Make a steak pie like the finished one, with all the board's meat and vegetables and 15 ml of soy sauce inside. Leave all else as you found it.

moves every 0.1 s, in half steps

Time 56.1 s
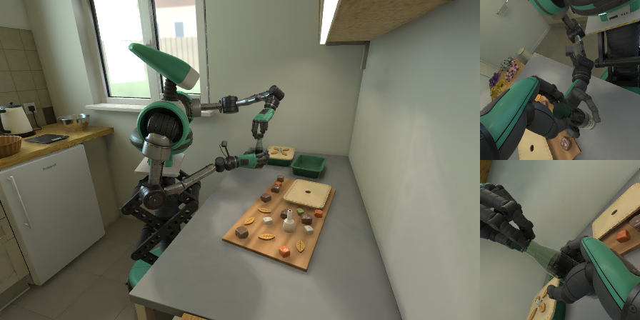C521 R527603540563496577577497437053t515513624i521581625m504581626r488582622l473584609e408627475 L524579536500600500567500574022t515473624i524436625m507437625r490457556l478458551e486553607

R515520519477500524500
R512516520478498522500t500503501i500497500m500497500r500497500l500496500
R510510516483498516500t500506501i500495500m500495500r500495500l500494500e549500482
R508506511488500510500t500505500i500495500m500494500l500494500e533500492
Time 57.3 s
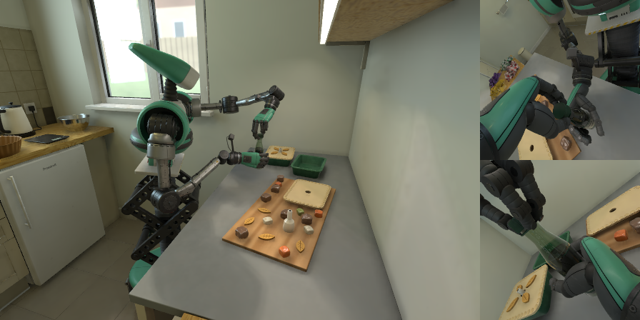C521 R530608544562518577578500437022t515527625i521565626m504563626r488565622l473567609e423628468 L524579536500600500567500574022t515473624i524436625m507437625r490457556l478458551e486553607

Rt500505500i500494500m500494500r500494500l500496500
Rt500505500i500494500m500494500r500494500l500496500
Rt500505500i500494500m500494500r500494500l500496500
Rt500501500i500494500m500494500r500494499l500501500
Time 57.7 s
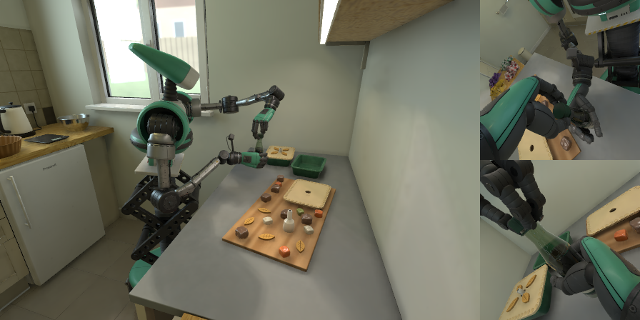C521 R530608544562518577578500437011t515531625i521558626m504555626r488558622l473562609e423628468 L524579536500600500567500574022t515473624i524436625m507437625r490457556l478458551e486553607

Rt500503499i500498499r500494499l500501500
Rt501515495i499493497m501497498r500494500l500500501
Rt503528489i499488494m501496496l500499500
Rt504531486i499485493m501494495
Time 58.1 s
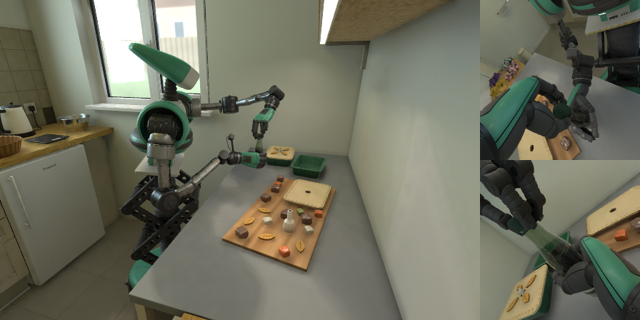C521 R530608544562518577578500437000t516541621i521553623m504550623r488551622l472564609e423628468 L524579536500600500567500574022t516473624i524436625m507437625r490457556l478458551e486553607

Rt503523490l501495499
Rt502518493i499489496m500497499l501496499
L500498500500492500500
Rt502519492l500496499 L497498501500474500500
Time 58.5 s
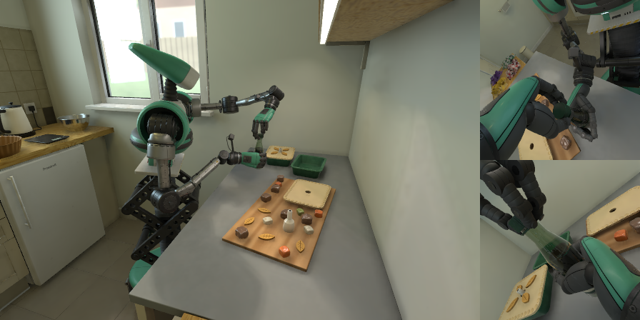C521 R530608544562518577578500437000t516541621i521552623m504548622r488551622l473562609e423628468 L524579536500600500563500577022t515473624i524437625m507436625r490457556l478458551e486554607

L497498501500454500500
L497496501500442500500
L497496501500432500500t508469488
L498496499501416498500e471488570
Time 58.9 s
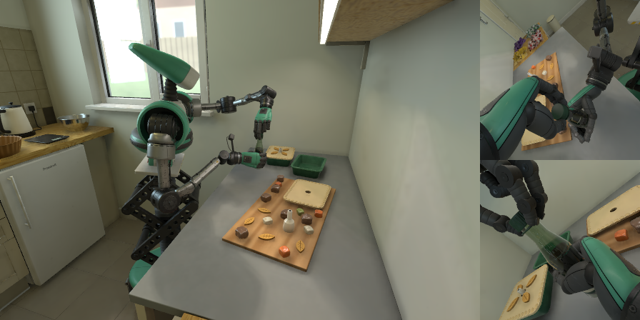C521 R530608544561518577578500438000t516541621i520552623m504548622r488551622l472561608e423628468 L524580536499600501522500598021t506472623i524439625m508434626r490457556l478458551e483555618

L498496499501404498500t515469489i497514495m498519492
R498498499500502500500 L498496499500400500500t518469488m498520491
L496496498500398500500
Rt501519492l501497500 L496498498500398500500i497516494m499517493e478448525
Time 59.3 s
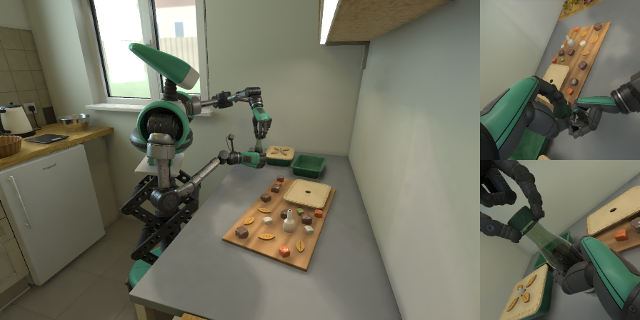C521 R530608544562518577578499438000t515541621i520552623m504548622r488551622l473562609e423628468 L524579536500600500450499586022t519473624i523436626m507437625r490457556l478458551e476549630

L496498498500400500500t504468487i498518493m498515493
L497498496502400501500
R500500500 L497500496502398501500t500469488
L499498497503398499500
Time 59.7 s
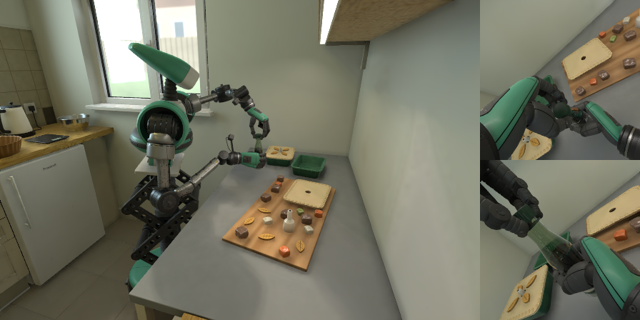C521 R530608544562517577578500437000t515541621i520552623m504548622r488551622l473563609e422628468 L523579536499600499404500529021t519473624i525436626m504438625r490457556l478458551e476539627

L501498498503402499500e522456426
L501498498503414499500
L499496497503432499500t501479493i497512496m501509496
Rt501518493i500491496l501496499 L499496497502462501500t500495499i499503499m500502499
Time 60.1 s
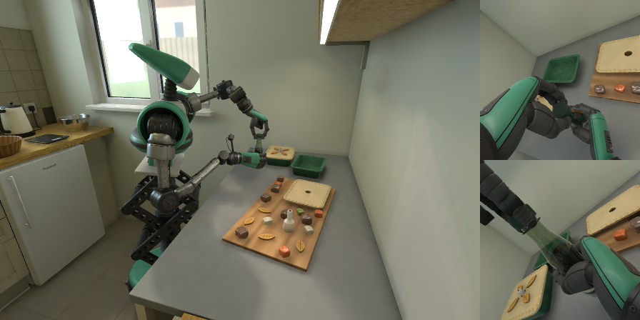C521 R530608543562517577578500437000t516541621i520552623m504548622r488551622l473562609e423628468 L524579535501600499404500473022t518473624i525436626m505437625r490457556l478458551e480533614

Lt500501500i500499500m500499500
L499498502t501501500i501499500m499499500
Lt501501500i500498500m500499500
L498500499502500501500t501502500i500498500m500499500
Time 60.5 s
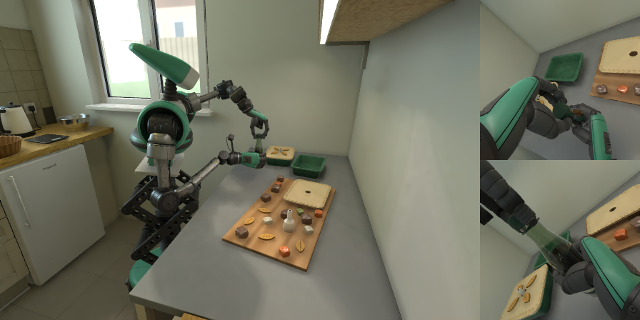C521 R530608544562517577578500437000t516541621i521551623m504548622r488551622l473562609e423628468 L524579536500600499404500471026t518475624i525434626m504434626r490457556l478458551e481532612

Lt500506500i500493500m500494500r500501502l500501501
Lt499505500i499493499m501491499r500503503l501503503
Lt498503500m502491499r500502506l501502505
Li499498500m502496500r500501504l500501504
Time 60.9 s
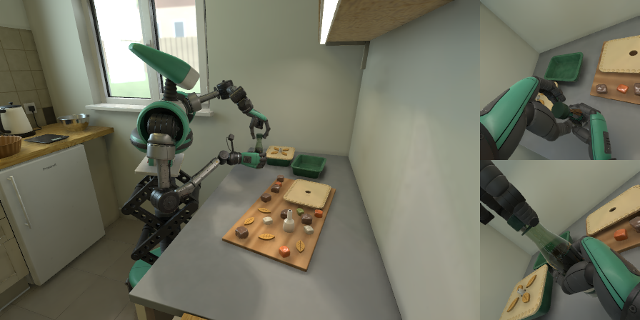C521 R530608544562517577578500437000t516541621i521551623m504548622r488551622l473562609e423628468 L524579535500600500404500471039t516480624i524427625m506425625r490460560l479461554e481532612

Lt498500500m501500500r500500503l500500503
Lr500500502l500499503
Rt500517493i499492497l501496499 Lm500501500r500500502
Lr500500502l500500502
